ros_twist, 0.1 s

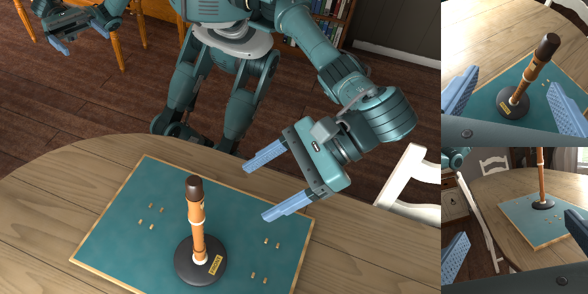R 391 -150 250, 19 98 -7, 98 -19 7, 110. L 587 487 361, 63 -52 -57, -64 -77 0, 80. Base. Camera 870 597 846, -51 -34 -79, -56 83 1

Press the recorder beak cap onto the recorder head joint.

right_twist: {linear: {x: 0.000, y: 0.000, z: 0.000}, angular: {x: 0.00, y: 0.00, z: 0.00}}
right_gripper: {position: 0.110}
left_twist: {linear: {x: 0.000, y: 0.014, z: -0.002}, angular: {x: 0.00, y: 0.00, z: 0.04}}
left_gripper: {position: 0.080}
cmd_vel: {linear: {x: 0.000, y: 0.000}, angular: {z: 0.00}}
